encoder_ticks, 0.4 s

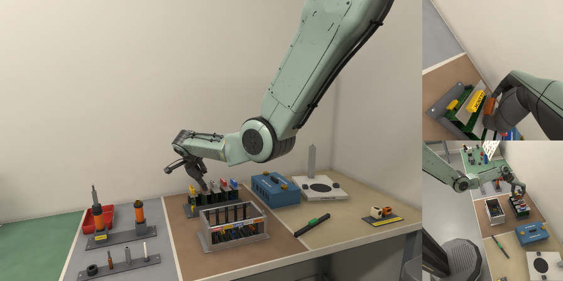R joints -17 24 60 -40 -59 28, 713 62 907, -2 -42 -91, 99 -11 2, 28, tips 19 24 149, 19 90 150, 8 52 90, -13 48 80. Torso joints 832. Base. Camera -195 389 1340, 89 -37 -26, -39 -92 -5
1858,2325,2728,1595,1372,2365,28,19,24,149,19,90,150,8,52,90,-13,48,80,832,0,0,2048

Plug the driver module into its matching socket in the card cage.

1858,2320,2756,1602,1356,2350,10,21,44,145,23,68,146,8,51,86,-13,48,75,832,0,0,2048
